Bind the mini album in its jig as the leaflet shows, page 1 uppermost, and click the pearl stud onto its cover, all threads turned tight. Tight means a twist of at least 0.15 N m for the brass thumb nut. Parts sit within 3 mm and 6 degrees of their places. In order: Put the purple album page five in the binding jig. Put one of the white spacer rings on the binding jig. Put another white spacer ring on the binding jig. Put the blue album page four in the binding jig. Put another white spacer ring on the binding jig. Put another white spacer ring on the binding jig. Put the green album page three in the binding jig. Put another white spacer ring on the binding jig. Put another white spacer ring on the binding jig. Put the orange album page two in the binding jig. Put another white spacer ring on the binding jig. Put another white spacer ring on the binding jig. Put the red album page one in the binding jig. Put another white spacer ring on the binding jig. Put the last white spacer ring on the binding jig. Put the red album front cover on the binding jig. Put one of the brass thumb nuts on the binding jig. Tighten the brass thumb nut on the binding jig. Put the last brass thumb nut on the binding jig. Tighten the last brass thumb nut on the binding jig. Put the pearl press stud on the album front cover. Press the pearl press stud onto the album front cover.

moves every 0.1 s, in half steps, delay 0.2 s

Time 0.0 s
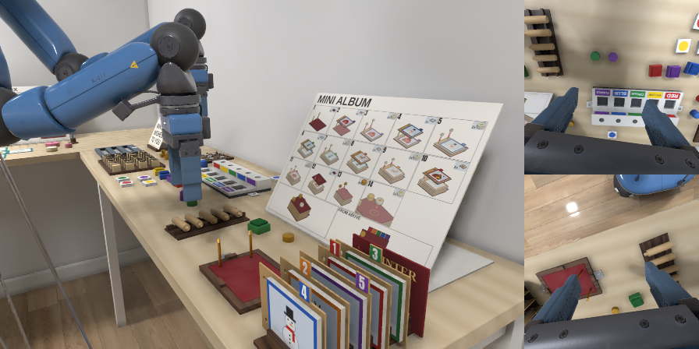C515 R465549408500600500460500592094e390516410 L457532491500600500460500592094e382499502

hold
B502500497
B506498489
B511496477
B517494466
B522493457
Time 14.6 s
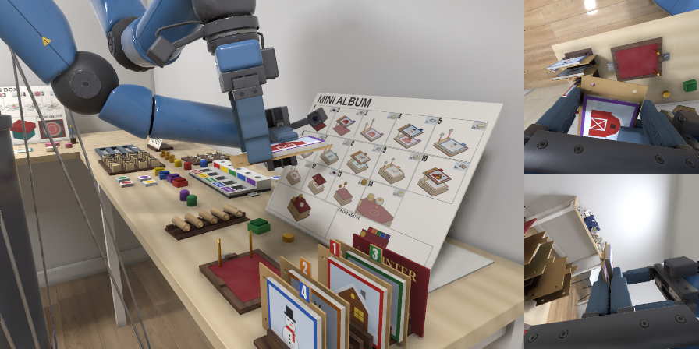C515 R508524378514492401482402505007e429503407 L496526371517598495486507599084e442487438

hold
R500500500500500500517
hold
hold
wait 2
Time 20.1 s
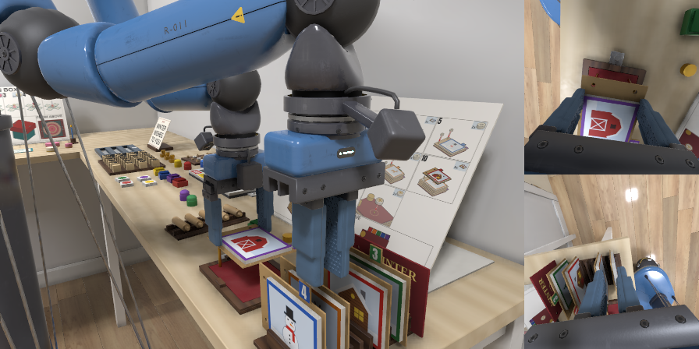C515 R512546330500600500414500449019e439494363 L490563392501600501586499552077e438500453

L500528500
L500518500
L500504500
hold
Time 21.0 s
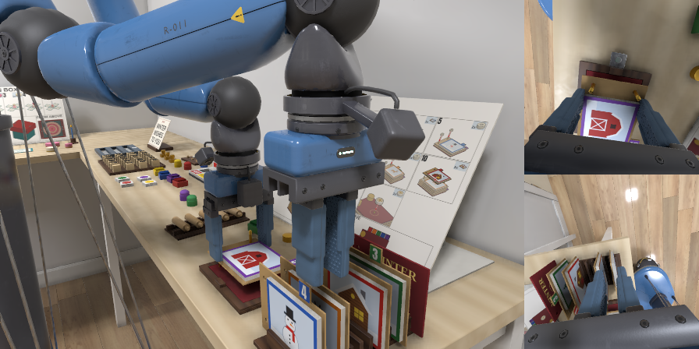C515 R512546330500600500414500449019e439494363 L489570392501600501586499552077e438499452

L500520500
L499514502500502500510
L499506502
hold
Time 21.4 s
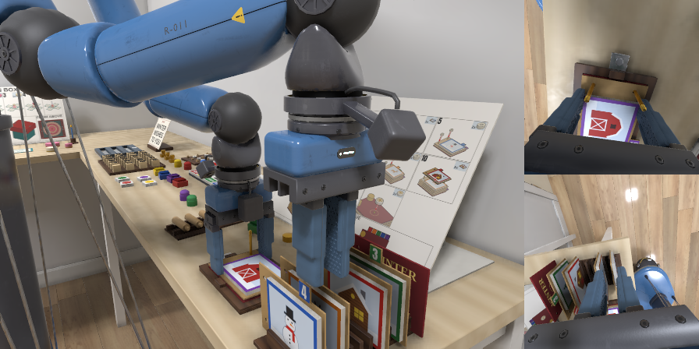C515 R512546330500600500414500449019e439494363 L489575392501600501586499552077e439498451

hold
L500498500
L500488500
L500472500
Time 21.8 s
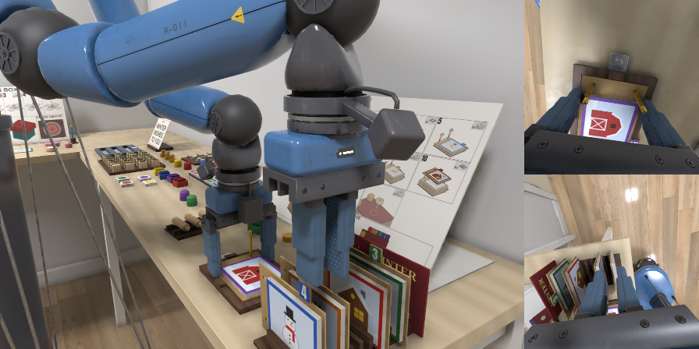C515 R512546330500600500414500449019e439494363 L490576392501600501586499551087e439498451

L498450501
L498434506500496500500
L495442530500486500500
L490460562500476500500
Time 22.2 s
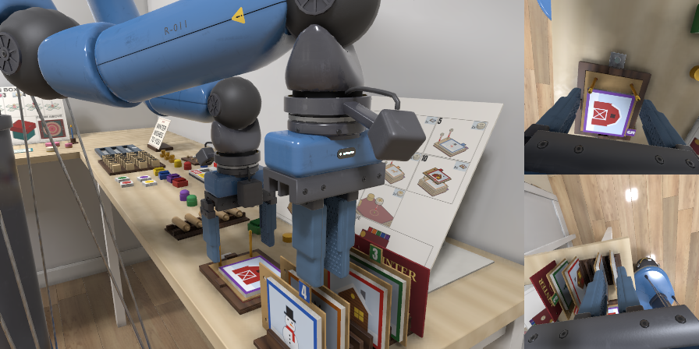C515 R512546330500600500414500449019e439494363 L489568392501600500586499551087e438500452

L486476592500474500500
L484488614499476502500
L483496622501478502500
L483500624502480501460
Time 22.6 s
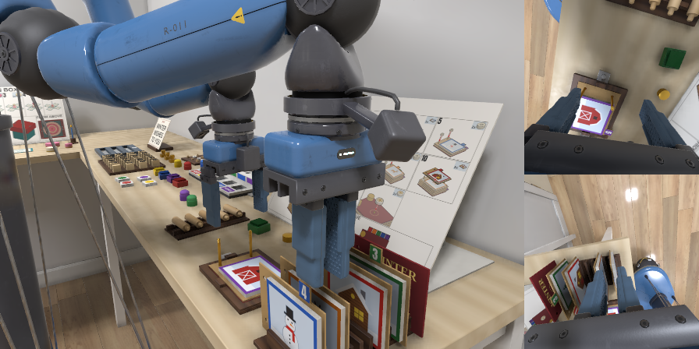C515 R512546330500600500414500449019e439494363 L487559407501600500576499565087e433507462

L481502622502482501460
L481502622502482501460
L483502622500480500500
L483504624500480500500
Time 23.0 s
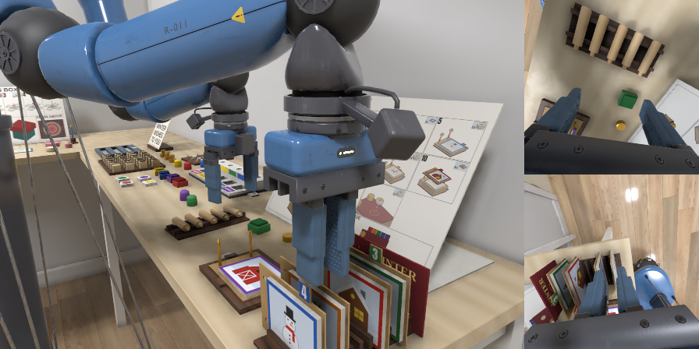C515 R512546330500600500414500449019e439494363 L484559434500600500566500575087e422515479

L481504624502480501460
L481502622502480501461
L483502622502478501500
L483504622502478501500
